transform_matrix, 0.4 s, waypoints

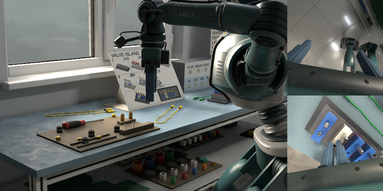R 7 -727 84, 0 0 -100, 21 -98 0, 8. L 348 370 259, 0 0 -100, 0 -100 0, 110. Base. Camera 287 1441 475, 7 -98 -21, -100 -8 1
right matrix: 0.978 0.206 0.002 0.007 0.206 -0.978 -0.004 -0.727 0.001 0.004 -1.000 0.084; gripper: 0.008
left matrix: 1.000 0.001 0.000 0.348 0.001 -1.000 0.000 0.370 0.000 0.000 -1.000 0.259; gripper: 0.110
base: 0.000 0.000 0.000

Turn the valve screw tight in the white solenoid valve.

right matrix: 0.750 -0.662 -0.002 0.007 -0.662 -0.750 -0.004 -0.727 0.001 0.004 -1.000 0.084; gripper: 0.000
